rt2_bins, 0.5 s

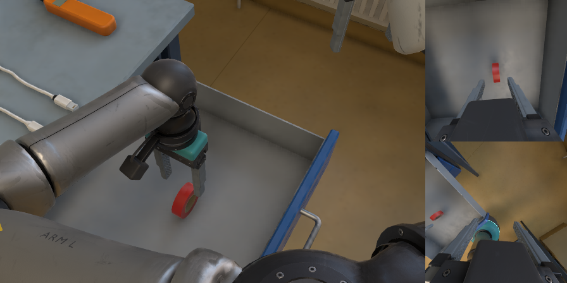R 437 -103 255, 0 0 -100, 0 -100 0, 80. L 350 209 105, 0 0 -100, -71 -70 0, 52. Camera -6 236 751, 54 -12 -84, -24 -97 -2

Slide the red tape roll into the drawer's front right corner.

0 128 128 128 128 128 128 0 128 127 80 128 128 128 140
